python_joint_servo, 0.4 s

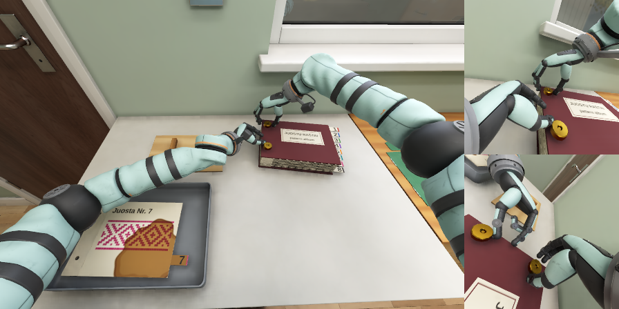R joints 97 45 -68 51 135 -74 -29, 709 -135 69, 0 0 -100, 35 94 0, 34, tips 13 16 105, 18 62 105, 3 62 105. L joints 76 30 -58 89 33 -45 128, 640 -109 65, 11 -86 -50, -99 -13 0, 9, tips 13 -24 104, 13 -54 106, 5 -37 62. Torso joints 111. Base. Head -2 31. Camera 247 -3 454, 64 -3 -76, -3 -100 1
right.servo_j([1.685, 0.779, -1.191, 0.883, 2.349, -1.298, -0.512])
right.gripper.move(0.034)
right.move_thumb(0.013, 0.016, 0.105)
right.move_index(0.018, 0.062, 0.105)
right.move_middle(0.003, 0.062, 0.105)
left.servo_j([1.323, 0.518, -1.009, 1.560, 0.574, -0.785, 2.241])
left.gripper.move(0.009)
left.move_thumb(0.013, -0.024, 0.104)
left.move_index(0.013, -0.054, 0.106)
left.move_middle(0.005, -0.037, 0.062)
torso.move(0.111)
base.move(0.000, 0.000, 0.000)
head.move(-0.030, 0.549)

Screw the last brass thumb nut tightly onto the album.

right.servo_j([1.679, 0.794, -1.191, 0.911, 2.344, -1.289, -0.504])
right.gripper.move(0.024)
right.move_thumb(0.013, 0.021, 0.105)
right.move_index(0.018, 0.057, 0.105)
right.move_middle(0.003, 0.057, 0.105)
left.servo_j([1.338, 0.520, -1.019, 1.560, 0.592, -0.794, 2.242])
left.gripper.move(0.013)
left.move_thumb(0.007, -0.022, 0.105)
left.move_index(0.011, -0.058, 0.106)
